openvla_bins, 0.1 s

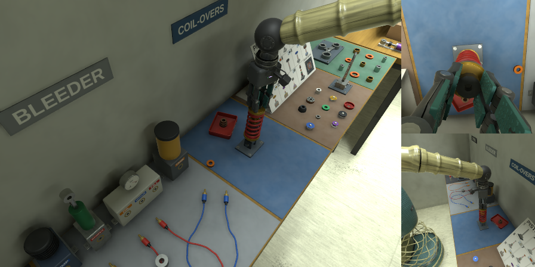R 186 -103 888, 1 67 74, -88 35 -31, 28. Camera 818, -1 -67 -74

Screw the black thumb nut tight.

128 128 128 129 155 158 0
